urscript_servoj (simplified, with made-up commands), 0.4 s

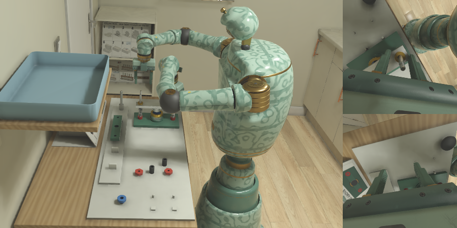R joints 90 54 -81 102 -131 116 99, 480 -286 142, 0 0 -100, -100 0 0, 64. L joints 87 1 -85 97 122 -102 -8, 331 -111 124, -18 -19 -97, -71 71 0, 42. Torso joints 348. Base. Camera 474 1469 964, -7 -86 -50, -100 5 7
right: servoj([1.5770, 0.9480, -1.4196, 1.7881, -2.2914, 2.0220, 1.7298])
right: rq_move(108)
left: servoj([1.5190, 0.0097, -1.4794, 1.6972, 2.1349, -1.7756, -0.1320])
left: rq_move(158)
set_torso([0.348])
set_base([0.000, 0.000, 0.0000])

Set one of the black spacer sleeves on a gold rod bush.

right: servoj([1.5772, 0.9472, -1.4198, 1.7880, -2.2917, 2.0224, 1.7302])
left: servoj([1.5275, 0.0376, -1.4696, 1.6992, 2.1550, -1.7874, -0.1516])
